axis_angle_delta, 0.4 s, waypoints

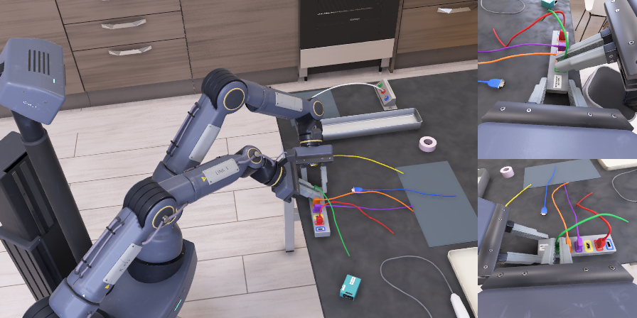R 393 452 45, 68 40 -62, 51 -86 0, 7. L 381 486 19, 39 -66 -64, -86 -51 0, 40. Camera 790 -529 1204, -39 61 -69, 88 48 -7

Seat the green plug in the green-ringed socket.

right position: 0.0 0.0 -1.1; rotation: -0.62 0.78 0.00 1.7; gripper: 0.1
left position: 0.0 0.0 0.0; rotation: -0.62 0.70 -0.34 0.3; gripper: 3.0
